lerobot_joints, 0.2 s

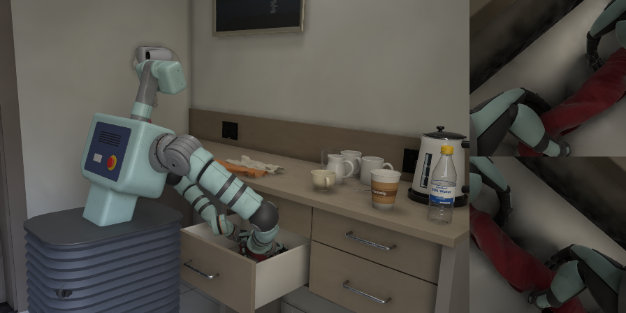R joints 46 54 -69 88 -13 -42 122, 576 -237 514, 31 15 -94, 95 0 32, 46, tips 14 10 105, 18 67 105, 3 70 105. L joints 78 3 -101 54 19 -67 142, 576 -104 516, 31 -16 -94, -95 0 -31, 57, tips 13 -2 104, 17 -70 105, 3 -72 105. Torso joints 102. Base. Camera -674 -1307 1259, 67 71 -20, 73 -69 2
{"right_j1.pos": 46.2, "right_j2.pos": 53.9, "right_j3.pos": -68.7, "right_j4.pos": 88.3, "right_j5.pos": -13.4, "right_j6.pos": -41.7, "right_j7.pos": 122.3, "right_grip.pos": 57, "right_thumb_x.pos": 13.6, "right_thumb_y.pos": 10.1, "right_thumb_z.pos": 104.7, "right_index_x.pos": 17.5, "right_index_y.pos": 67.5, "right_index_z.pos": 105.3, "right_middle_x.pos": 3.5, "right_middle_y.pos": 70.1, "right_middle_z.pos": 105.1, "left_j1.pos": 77.8, "left_j2.pos": 2.9, "left_j3.pos": -101.3, "left_j4.pos": 54.5, "left_j5.pos": 19.1, "left_j6.pos": -67.4, "left_j7.pos": 141.9, "left_grip.pos": 71, "left_thumb_x.pos": 12.9, "left_thumb_y.pos": -1.8, "left_thumb_z.pos": 104.2, "left_index_x.pos": 17.5, "left_index_y.pos": -70.3, "left_index_z.pos": 104.9, "left_middle_x.pos": 3.3, "left_middle_y.pos": -72.1, "left_middle_z.pos": 105.0, "t1.pos": 102.3, "forward.pos": 0.0, "left.pos": 0.0, "turn_left.pos": 0.0}

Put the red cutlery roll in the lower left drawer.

{"right_j1.pos": 47.5, "right_j2.pos": 54.7, "right_j3.pos": -70.3, "right_j4.pos": 89.1, "right_j5.pos": -12.8, "right_j6.pos": -42.6, "right_j7.pos": 123.6, "right_grip.pos": 67, "right_thumb_x.pos": 12.7, "right_thumb_y.pos": 4.8, "right_thumb_z.pos": 104.7, "right_index_x.pos": 17.5, "right_index_y.pos": 74.1, "right_index_z.pos": 105.3, "right_middle_x.pos": 3.5, "right_middle_y.pos": 74.1, "right_middle_z.pos": 105.1, "left_j1.pos": 77.9, "left_j2.pos": 3.2, "left_j3.pos": -101.1, "left_j4.pos": 55.0, "left_j5.pos": 19.2, "left_j6.pos": -67.8, "left_j7.pos": 141.8, "left_grip.pos": 51, "left_thumb_x.pos": 12.9, "left_thumb_y.pos": -13.9, "left_thumb_z.pos": 104.7, "left_index_x.pos": 17.5, "left_index_y.pos": -65.7, "left_index_z.pos": 104.9, "left_middle_x.pos": 3.2, "left_middle_y.pos": -69.4, "left_middle_z.pos": 105.0, "t1.pos": 101.6, "forward.pos": 0.2, "left.pos": -0.1, "turn_left.pos": 0.0}
